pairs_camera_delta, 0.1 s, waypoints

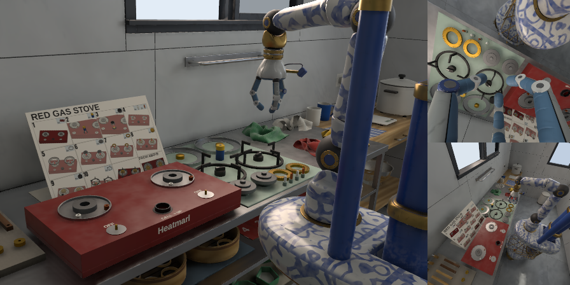R 172 -109 1297, -3 95 31, -74 19 -65, 37, tips 0 -32 145, 21 12 144, -21 12 144. Base. Camera 576, 4 -95 -31

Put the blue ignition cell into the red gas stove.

position x=+2 y=+0 z=+1 rotation rx=+0.0 ry=-0.1 rz=+0.1 grip=+13 thumb thumb_x=+0 thumb_y=-1 thumb_z=+1 index index_x=+8 index_y=+5 index_z=+2 middle middle_x=-8 middle_y=+5 middle_z=+2 | base forward=+12 left=+43 turn_left=+3.1
